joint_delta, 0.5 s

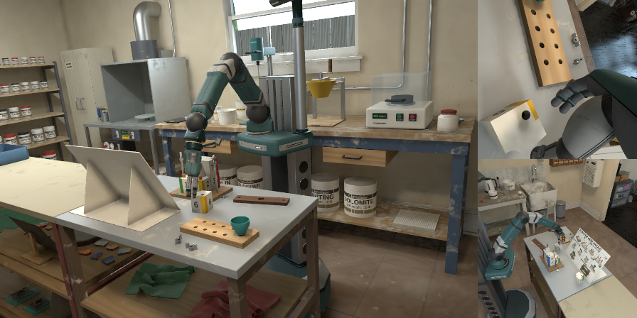R joints -28 40 88 27 -26, 603 285 915, -1 -31 -95, 63 74 -25, 60, tips 15 9 124, 24 84 125, 6 86 125. Torso joints 612. Base. Camera 1182 1421 1346, -55 -79 -26, -81 59 -8

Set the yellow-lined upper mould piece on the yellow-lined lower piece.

R509453603375548496t500501500i500498500m500497500 B500500500
